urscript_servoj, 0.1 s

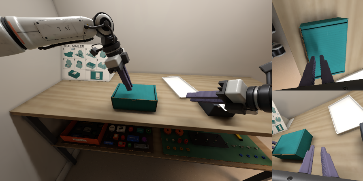R joints 134 82 -122 132 -99 41 71, 491 -214 119, 70 46 -55, 6 -80 -60, 20. L joints 120 25 -104 76 -57 79 -45, 541 68 130, 10 -30 -95, 99 -3 12, 14. Torso joints 196. Base. Head 4 34. Camera 158 6 365, 83 6 -55, 7 -100 0
servoj([2.3382, 1.4282, -2.1373, 2.3115, -1.7283, 0.7112, 1.2317]) # right
rq_move(215) # right
servoj([2.0859, 0.4408, -1.8218, 1.3256, -0.9967, 1.3721, -0.7792]) # left
rq_move(227) # left
set_torso([0.196])
set_base([0.000, 0.000, 0.0000])
set_head([0.0743, 0.5875])

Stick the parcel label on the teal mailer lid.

servoj([2.3322, 1.6719, -2.1031, 2.2413, -1.3905, 0.7821, 0.9774]) # right
rq_move(204) # right
servoj([2.0840, 0.4388, -1.8276, 1.2814, -1.0246, 1.3817, -0.8240]) # left
rq_move(255) # left
set_base([0.000, 0.000, 0.0003])
